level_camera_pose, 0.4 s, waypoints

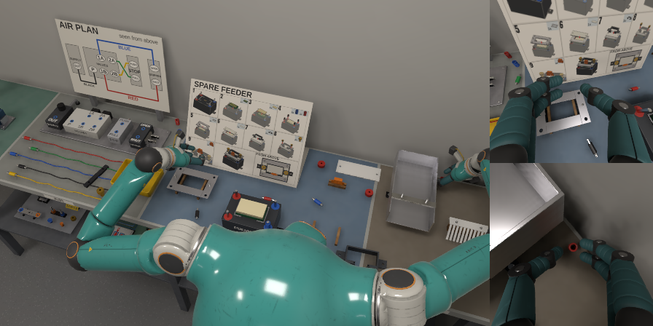R 632 1150 873, -14 89 43, 83 -13 55, 25, tips 0 -21 145, 12 21 147, -12 20 146. L -189 1030 893, 42 65 64, 83 1 -55, 26, tips 0 22 145, 12 -21 147, -12 -21 147. Base. Camera 2054, -2 77 64, 100 3 0
R658787468486589543583487555025t500500500i500500500m500500500 L453758473542565564583501445026t500500500i500500500m500500500 B500500500

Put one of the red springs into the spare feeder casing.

R657793470486589543583487554025 L453757473542565563583501444025
